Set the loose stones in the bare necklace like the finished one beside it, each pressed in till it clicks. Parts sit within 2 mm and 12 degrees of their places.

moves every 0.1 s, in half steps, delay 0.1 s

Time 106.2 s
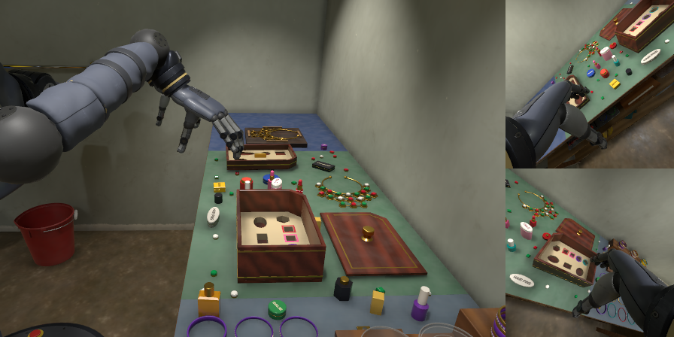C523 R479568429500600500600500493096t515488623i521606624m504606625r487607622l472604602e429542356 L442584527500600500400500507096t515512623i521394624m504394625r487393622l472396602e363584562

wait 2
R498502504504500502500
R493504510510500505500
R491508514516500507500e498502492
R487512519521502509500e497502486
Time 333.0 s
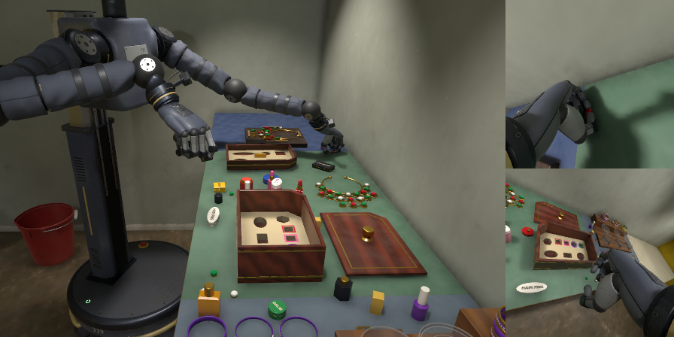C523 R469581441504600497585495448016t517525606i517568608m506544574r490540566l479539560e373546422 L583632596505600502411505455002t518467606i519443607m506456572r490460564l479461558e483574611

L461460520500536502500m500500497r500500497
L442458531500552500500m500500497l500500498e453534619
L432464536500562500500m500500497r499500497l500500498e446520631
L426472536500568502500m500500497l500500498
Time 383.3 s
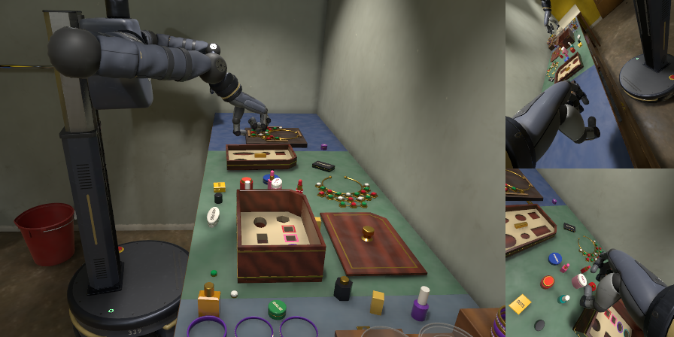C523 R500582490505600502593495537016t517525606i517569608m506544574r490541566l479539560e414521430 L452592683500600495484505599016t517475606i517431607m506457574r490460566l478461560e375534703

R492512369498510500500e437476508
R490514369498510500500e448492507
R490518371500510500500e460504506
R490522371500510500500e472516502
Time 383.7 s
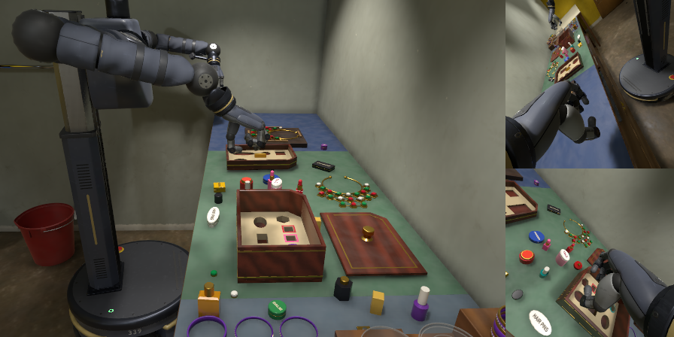C523 R498584462505600502595495530016t517525606i517569608m506544574r490541566l479539560e400515432 L452592683500600495484505599016t517475606i517431607m506457574r490460566l478461560e375534703

R491522373498510500500
R491524377498510500500
R491528383498508502500
R492528391500508500500
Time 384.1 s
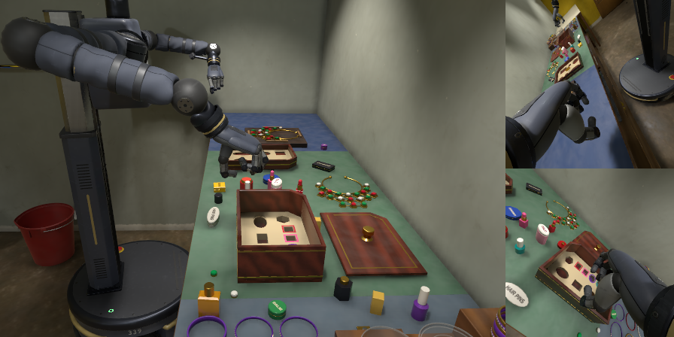C523 R496589435505600502597495522016t517525606i517569608m506544574r490541566l479539560e395520432 L452592683500600495484505599016t517475606i517431607m506457574r490460566l478461560e375534703

R494532397500508500500
R494536403498508500500
R493538411498506500500
R493540421498506500500
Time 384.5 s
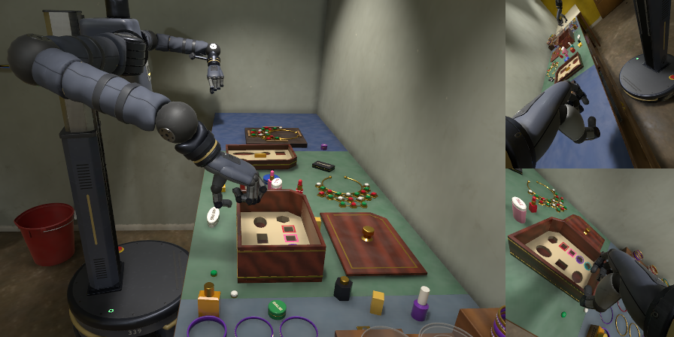C523 R495596413505600502599495516016t517525606i517569608m506544574r490541566l479539560e398527431 L452592683500600495484505599016t517475606i517431607m506457574r490460566l478461560e375534703

R494544430498506500500e526538496 Le500500500
R496550440
R497552450500504500500
R498554462
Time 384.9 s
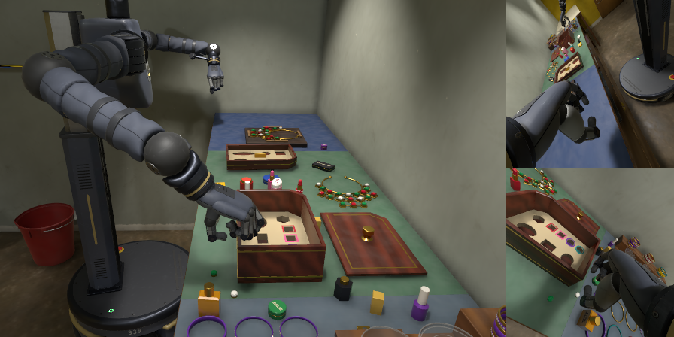C523 R494606398505600501599495513016t517525606i517569608m506544574r490541566l479539560e403535430 L452592683500600495484505599016t517475606i517431607m506457574r490460566l478461560e375534703

R500554474498504500500
R499552482
R499548490
R498542494
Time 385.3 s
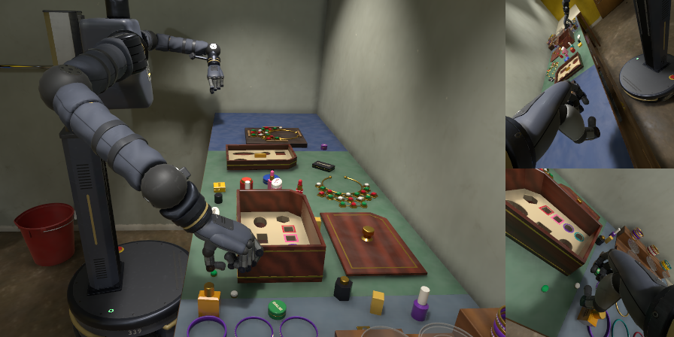C523 R493617391505600501599495511016t517525606i517569608m506544574r490541566l479539560e410540430 L452592683500600495484505599016t517475606i517431607m506457574r490460566l478461560e375534703

R500538496
R500532498e508528504
R500526500
R498520500
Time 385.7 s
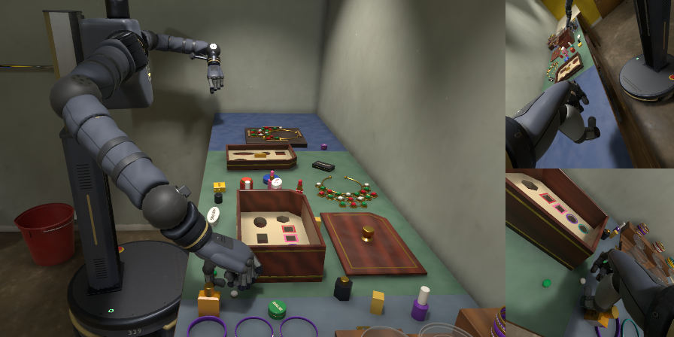C523 R493626390505600500599495511016t517525606i517569608m506544574r490541566l479539560e413545430 L452592683500600495484505599016t517475606i517431607m506457574r490460566l478461560e375534703

R498514500e502516502
R500508500e500516502
Re498512502
hold
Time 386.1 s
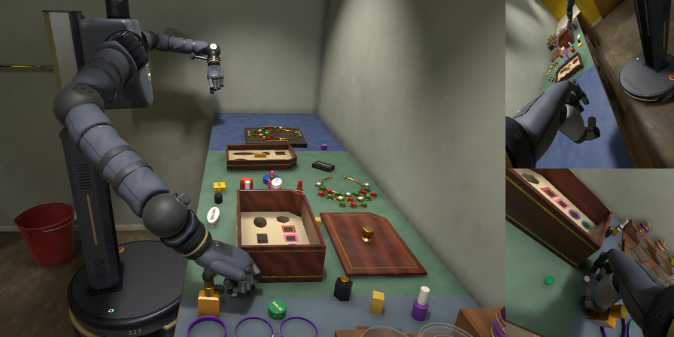C523 R493629390505600500599495510016t517525606i517569608m506544574r490541566l479539560e413549431 L452592683500600495484505599016t517475606i517431607m506457574r490460566l478461560e375534703

hold
Re496508502
hold
hold
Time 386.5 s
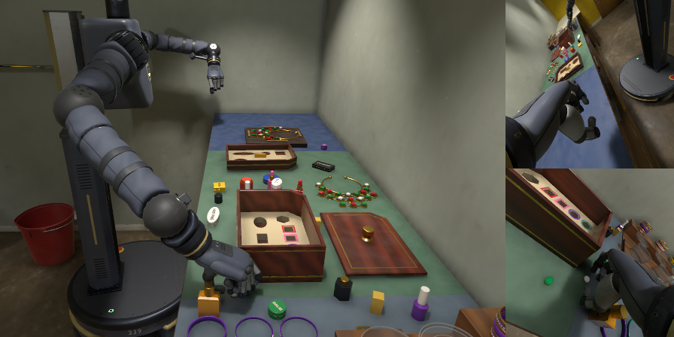C523 R493629390505600500599495510016t517525606i517569608m506544574r490541566l479539560e413550431 L452592683500600495484505599016t517475606i517431607m506457574r490460566l478461560e375534703

R500500500
R500502500
R504512500e504526506
R510520501e507554514
R508520502e507550512
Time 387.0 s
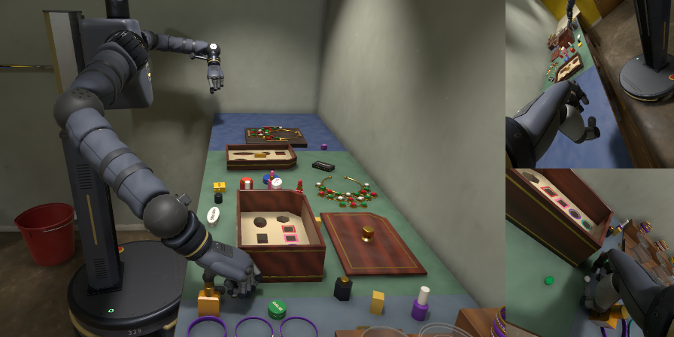C523 R493630390505600500599495511016t517525606i517569608m506544574r490541566l479539560e413553432 L452592683500600495484505599016t517475606i517431607m506457574r490460566l478461560e375534703

R502514502e504524506
R498506500500500502500t501500500e504508502
Re502504502
Rt501500501
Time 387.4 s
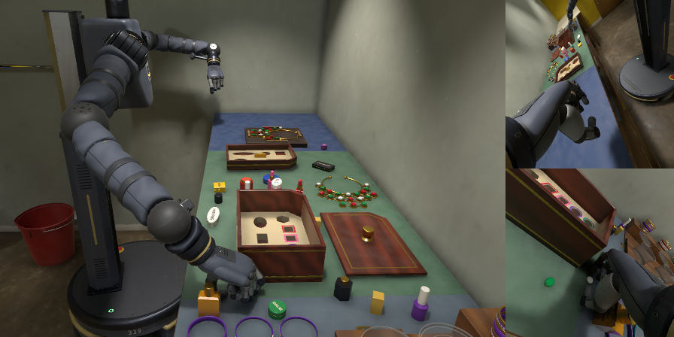C523 R494632390505600500599495510016t516526606i517569608m506544574r490541566l479539560e414559434 L452592683500600495484505599016t517475606i517431607m506457574r490460566l478461560e375534703

hold
Rt501503501i500496500
R500506500t501504501i501495500
R500508500i501495500
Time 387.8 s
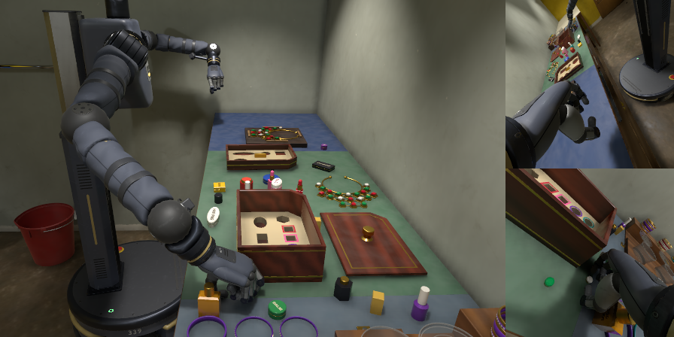C523 R494632390504600500599496510014t517526606i517567608m506544574r490541566l479539560e414559434 L452592683500600495484505599016t517475606i517431607m506457574r490460566l478461560e375534703

Ri501495500
Ri500495500
Rt500503501i500495500
Ri500495500
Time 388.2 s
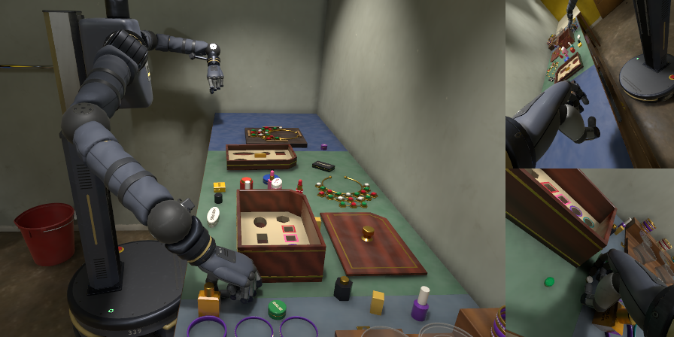C523 R494632390504600500599495510008t517529606i518561608m506544574r490541566l479539560e414559434 L452592683500600495484505599016t517475606i517431607m506457574r490460566l478461560e375534703

Rt501504501i501495500
Ri501495500
Rt501500500i500499500
Rt501502499i500498498m500500498r500500498l500501498
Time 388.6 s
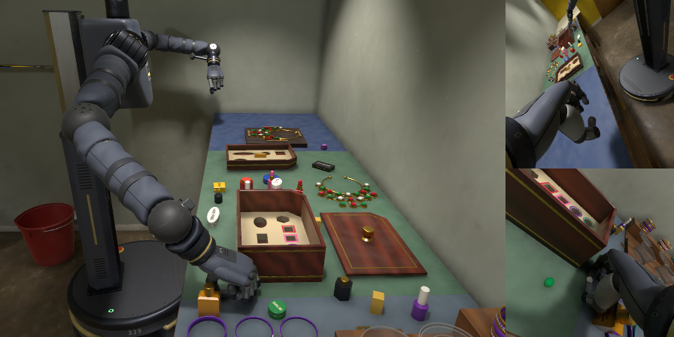C523 R495632390505600500599495510004t517531606i519557608m506544574r490541566l479539560e414559434 L452592683500600495484505599016t517475606i517431607m506457574r490460566l478461560e375534703

R498506500t501504498i501497497m500500497r500500497l500500497
R498496500m500500497l501500497
R500484500i501495498m500500497r500500497l501500497e490498499
R502466500m500500497r500500497e484496499
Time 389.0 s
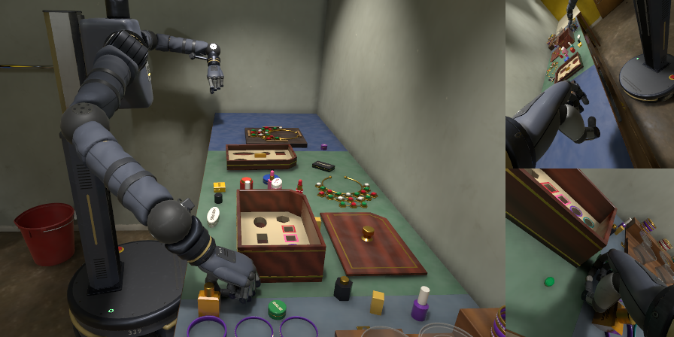C523 R494632390504600501599496511003t518534606i519558607m506544571r491540563l479539557e414559434 L452592683500600495484505599016t517475606i517431607m506457574r490460566l478461560e375534703

R500452500
R498442502t499502499m500500497r499500497l500500498
R500436502
R502430506m500500497r500500497l500500498
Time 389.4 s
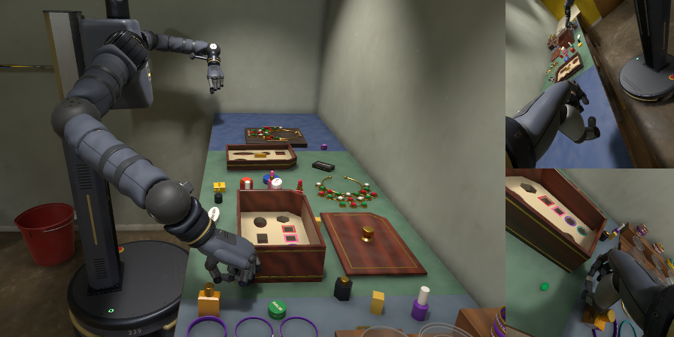C523 R494621390505600500599495510002t518534606i519558608m506544568r490540560l479539554e410556433 L452592683500600495484505599016t517475606i517431607m506457574r490460566l478461560e375534703

R503424516500498500500e474462492
R507418545502496500500m500500497r500501498l500501498
R514414571502494500500
R517426593500492500500
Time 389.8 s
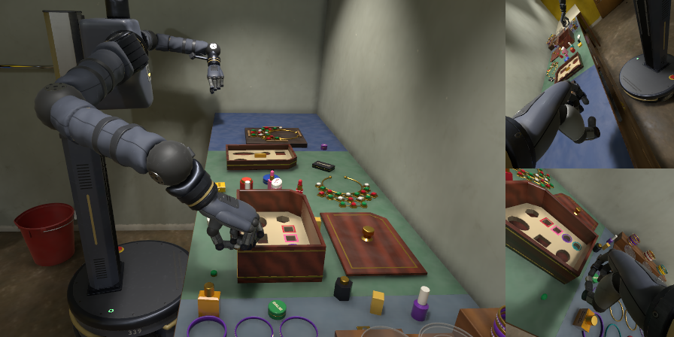C523 R496605397505600501599495512002t518534606i519558608m506544564r490541557l479540552e404549431 L452592683500600495484505599016t517475606i517431607m506457574r490460566l478461560e375534703

R520442607500492500500m500501499r500501499l500501499
R521460615500490500500
R523470620502490500500
R523478622502490500500r499502499l500501500e502490498
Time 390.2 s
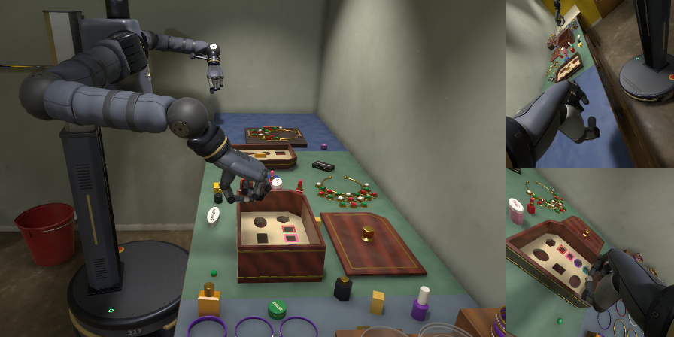C523 R500593420505600500598495519003t518534606i519558608m506545563r490542556l478541551e398543431 L452592683500600495484505599016t517475606i517431607m506457574r490460566l478461560e375534703

R523484622502490500500e508496498
R523490622502490500500e520490495
R523494624502490500500e530486494
R523500624500490500500e538490494
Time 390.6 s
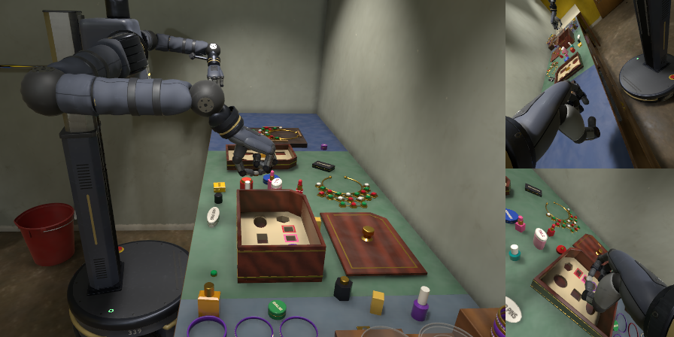C523 R504590446504600501597495526003t518534606i519558608m506545563r490543556l478542551e400541431 L452592683500600495484505599016t517475606i517431607m506457574r490460566l478461560e375534703

R523500624500490500500e548488495
R523504622502490500500e558486495
R523506622502490500500e570486498
R523508622500490500500
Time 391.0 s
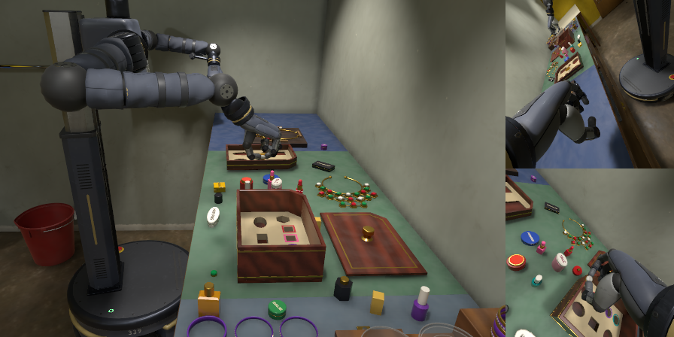C523 R509591472504600502594496533003t518534606i519558608m506545563r490543556l478542551e410538430 L452592683500600495484505599016t517475606i517431607m506457574r490460566l478461560e375534703

R523510624500490498500
R523512624502490500500
R523512622502490500500
R523514622500490500500
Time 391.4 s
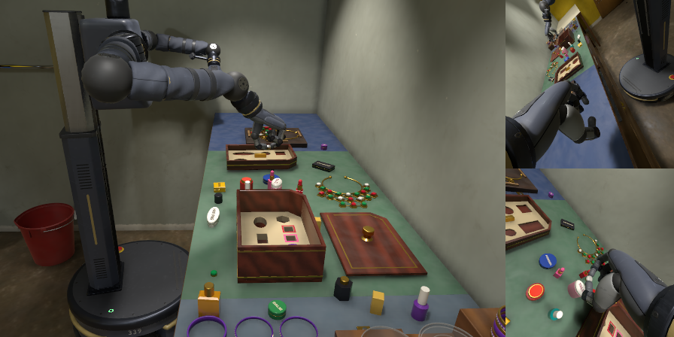C523 R514593498504600502592495540003t518534606i519558608m506545563r490543556l478542551e430534431 L452592683500600495484505599016t517475606i517431607m506457574r490460566l478461560e375534703

R521516621500490500500
R523518622500490500500e613484557
R523520620500492498500e612484571
R523520620500492498500e604492576
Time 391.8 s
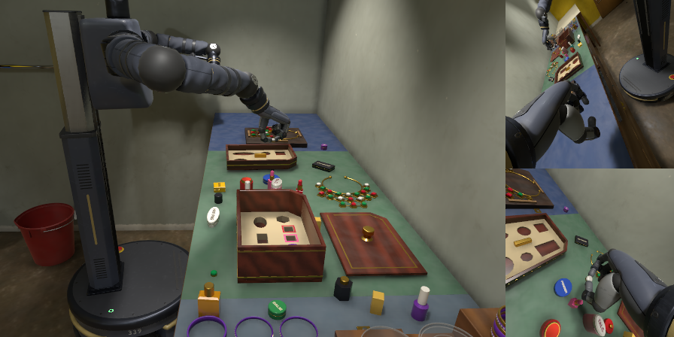C523 R519596524504600502588496547003t518534606i519558608m506545563r490543556l478542551e454530441 L452592683500600495484505599016t517475606i517431607m506457574r490460566l478461560e375534703

R521520619502490500500e597498588
R521522621502490500500e587502589
R523522622502490498500
R521526619500490498500
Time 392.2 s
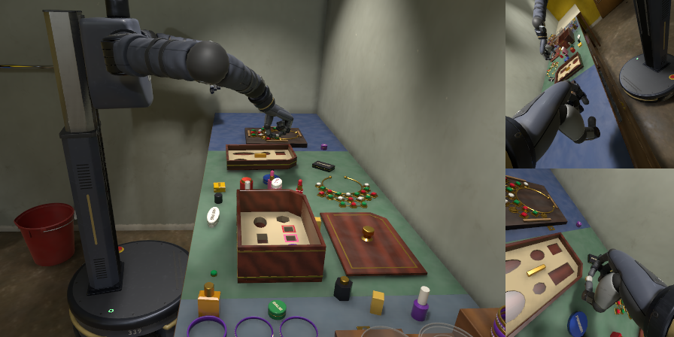C523 R523601550504600503585495552003t518534606i519558608m506545563r490543556l478542551e475529460 L452592683500600495484505599016t517475606i517431607m506457574r490460566l478461560e375534703

R521526619500490500500
R521528619500490500500e552520611
R521530617500490498500e542516611
R521532617502490498500e531524612
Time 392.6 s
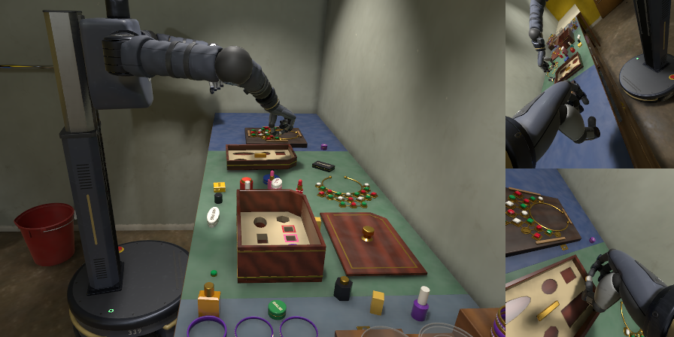C523 R528607576503600503581496559003t518534606i519558608m506545563r490543556l478542551e488533482 L452592683500600495484505599016t517475606i517431607m506457574r490460566l478461560e375534703

R523534616502492500500e521530611
R523536616500492500500e513532617
R521538611500490498500e503532614
R518538597500492498500e494532600
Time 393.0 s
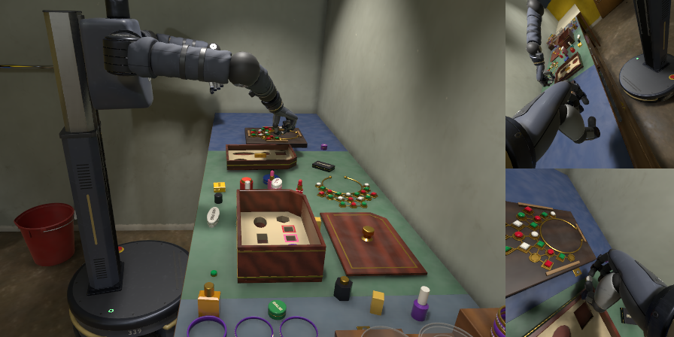C523 R532615601503600503577496564003t518534606i519558608m506545563r490543556l478542551e494538507 L452592683500600495484505599016t517475606i517431607m506457574r490460566l478461560e375534703

R515536577502494498500e489530582
R511532549502496498500
R509526525
R506520508
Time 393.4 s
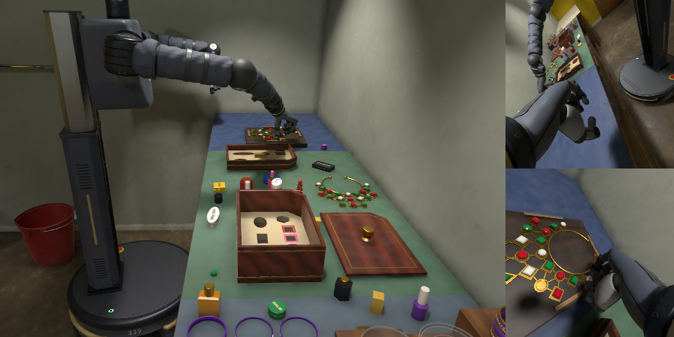C523 R535622616503600504574495567003t518534606i519558608m506545563r490543556l478542551e492545525 L452592683500600495484505599016t517475606i517431607m506457574r490460566l478461560e375534703

R502516502
R500510500
R500506498
hold
